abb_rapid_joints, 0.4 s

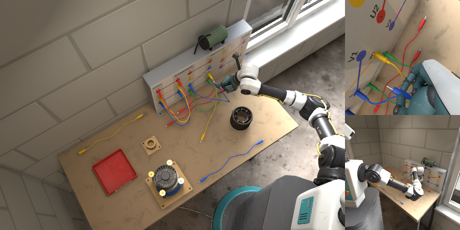R joints 8 57 98 55 -75 140, 503 -499 147, 73 44 -52, -21 -58 -79, 1, tips 19 34 106, 19 55 108, 6 45 63, -10 43 56, -22 42 51. Torso joints 422. Base. Camera 414 201 1418, 18 -35 -92, -94 -35 -5
MoveAbsJ [8.1,56.5,97.6,54.9,-75.0,139.8], vmax, fine, tool0;
g_MoveTo 0.9;
Set_thumb [18.6,34.0,106.3];
Set_index [18.7,54.9,107.9];
Set_middle [6.5,44.9,62.8];
Set_ring [-10.5,42.7,55.7];
Set_little [-22.1,41.7,50.8];
Set_torso [422.3];
Set_base [0.0,0.0,0.0];

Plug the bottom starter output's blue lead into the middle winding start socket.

MoveAbsJ [20.4,50.0,84.0,49.7,-80.9,140.8], vmax, fine, tool0;
g_MoveTo 0.0;
Set_thumb [18.8,36.3,104.2];
Set_index [19.8,49.1,104.8];
Set_middle [6.5,44.7,62.9];
Set_ring [-10.7,42.9,55.6];
Set_little [-21.6,41.8,50.6];
